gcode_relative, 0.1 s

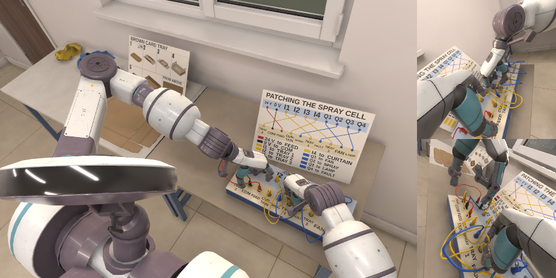R 576 -187 75, -4 5 -100, 71 70 0, 0, tips 23 43 139, 26 70 143, 9 55 83. L 541 -58 161, -9 -10 -99, -70 71 0, 49, tips 21 -10 153, 21 -105 154, 8 -54 93. Base. Camera 85 -299 1084, 46 42 -78, 54 -83 -14

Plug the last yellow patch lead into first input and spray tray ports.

T1 G91 G1 X0.2 Y-0.2 Z1.1 A0.0 B0.0 C0.0 S45.1
T1 M100 (thumb) 1.0 -7.1 0.6
T1 M100 (index) -0.2 3.9 0.6
T1 M100 (middle) 0.0 -0.1 1.0
T2 G91 G1 X2.4 Y1.1 Z17.5 A0.0 B0.0 C0.3 S49.5
